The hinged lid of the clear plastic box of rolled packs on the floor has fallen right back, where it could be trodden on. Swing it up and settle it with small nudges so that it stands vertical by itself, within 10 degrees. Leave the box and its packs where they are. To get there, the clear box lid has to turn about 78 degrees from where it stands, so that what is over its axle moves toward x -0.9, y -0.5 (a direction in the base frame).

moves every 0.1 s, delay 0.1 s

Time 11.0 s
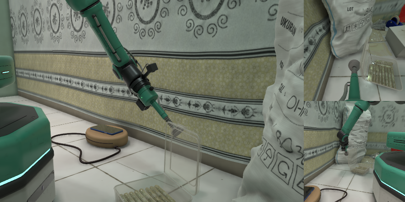C511 R519561428560566454433509426040e438454429

R494498496
R495497497
R496497498
R497498498
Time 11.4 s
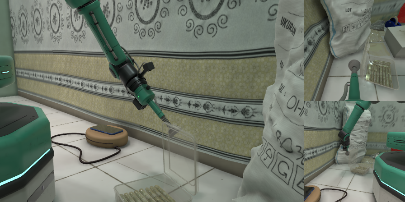C511 R517560427560566454433509426040e437452428

hold
hold
hold
R504497506500499500500
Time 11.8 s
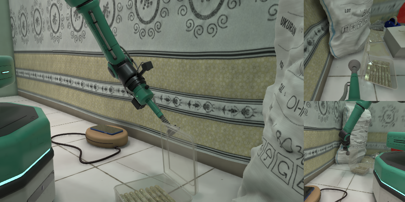C511 R516560426560566454433509426040e437452428

R509493512500498500500
R511487518500495500500
R511481523500493500500
R509473527501490500500
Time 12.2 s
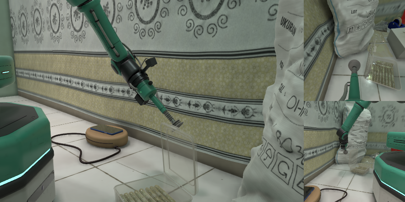C511 R519557432562566457437509423040e436452429

R506470527501489500500
R503471524500489500500
R501475520500490500500
R500481514500492500500
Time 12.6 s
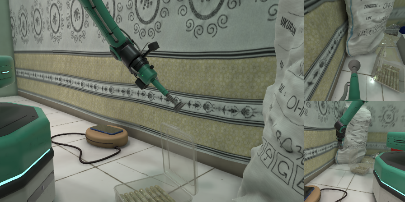C511 R522545443568566468450509414040e433444429

R500487508500495500500
R500493504500497500500
hold
hold
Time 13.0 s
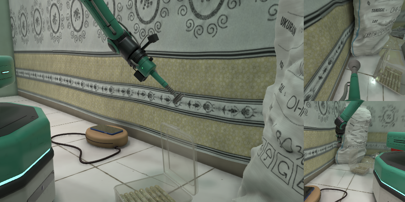C511 R522540447570566473457509410040e430440428

hold
hold
hold
hold
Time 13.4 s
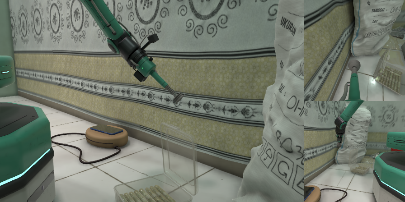C511 R522540446570566473456509410040e430440428

hold
hold
hold
hold
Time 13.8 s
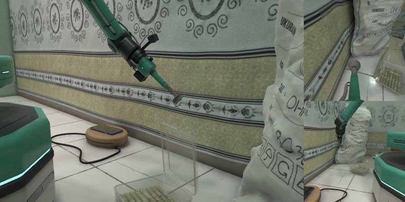C511 R522540446570566473456509410040e430440428

done
